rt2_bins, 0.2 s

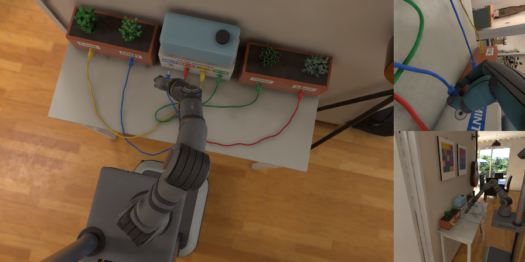R 518 52 50, 52 0 -85, -1 100 0, 5, tips 14 26 104, 13 50 106, 5 38 53. Base. Camera 209 -103 1138, 14 1 -99, 21 -98 2

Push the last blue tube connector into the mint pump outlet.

0 128 127 128 128 128 128 255 128 128 128 128 128 128 128 128 128 128 128 128
